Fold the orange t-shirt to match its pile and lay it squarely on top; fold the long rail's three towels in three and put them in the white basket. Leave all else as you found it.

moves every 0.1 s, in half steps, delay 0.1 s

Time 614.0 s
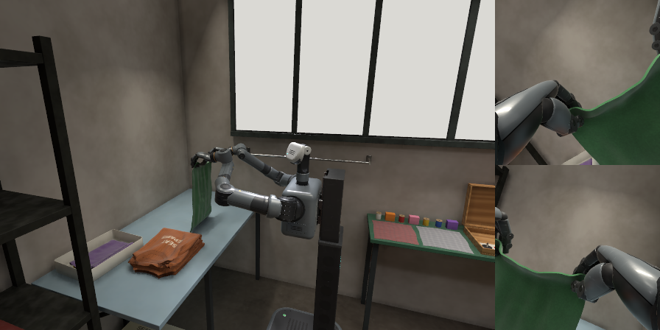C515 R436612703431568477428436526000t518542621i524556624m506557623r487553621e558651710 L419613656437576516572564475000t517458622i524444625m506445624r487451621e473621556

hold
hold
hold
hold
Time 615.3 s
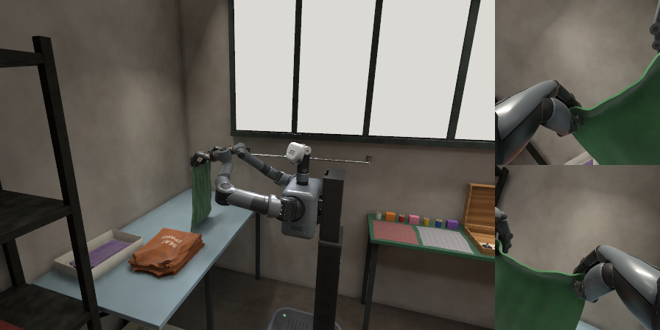C515 R435610703430568477428435526000t518542621i524556624m506557623r487553621e557650710 L419611656437576516572565475000t517458622i524444625m506445624r487451621e473621556

R475470507502500506500 L477470507502500506500
R468474510502500506500 L469474510503500507500
R460480513503500507500 L462482512503500507500
R456488515503502507500 L458488514503500507500
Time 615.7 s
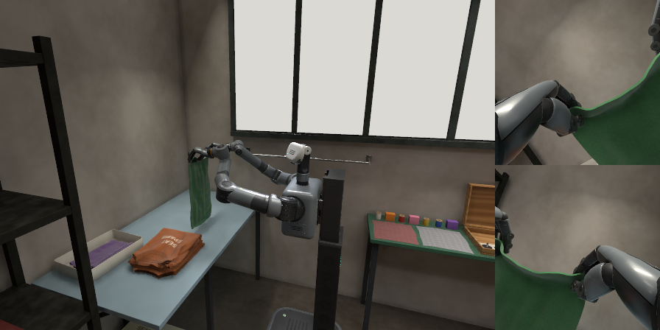C515 R430604705428565477431432524000t518542621i524556624m506557623r487553621e551647708 L414605658434573518569568476000t517458622i524444625m506445624r487451621e475619559

R457494516503502507500 L456492515503500507500
R459496516502500506500 L456494515502500506500e509494522
R458498514500500506500 L456496515502502506500e509494522
R458500514501500508500 L458498514503502507500
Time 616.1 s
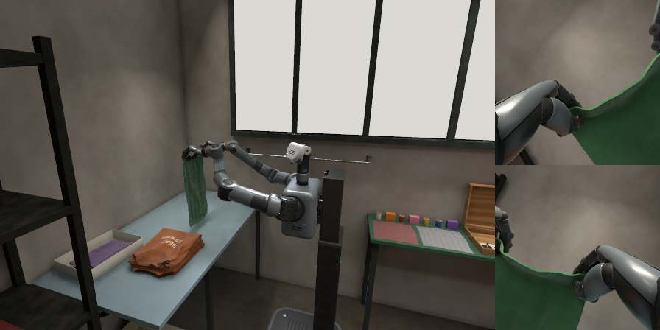C515 R420602709425562478434428523000t518542621i524556624m506557623r487553621e544644704 L404603662431570518566571477000t517458622i524444625m506445624r487451621e476618564

R459506511502500506500 L462506512502500506500
R466510511501502504500 L466510511502500506500
R474510510501502504500 L473510508
R483510506501500504500 L483512506501500504500
